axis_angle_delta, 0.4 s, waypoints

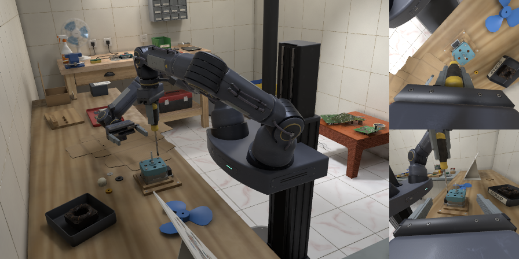R 469 -198 131, -26 96 -7, 97 26 0, 110. L 406 -80 234, 0 0 -100, 72 70 0, 29. Base. Camera 698 995 640, -36 -85 -38, -91 40 -5

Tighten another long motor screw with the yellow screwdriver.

right position: 0.0 0.0 0.0
left position: 0.1 0.2 0.0; rotation: 0.00 0.00 1.00 53.7; gripper: 0.0
base: 0.0 0.0 0.0
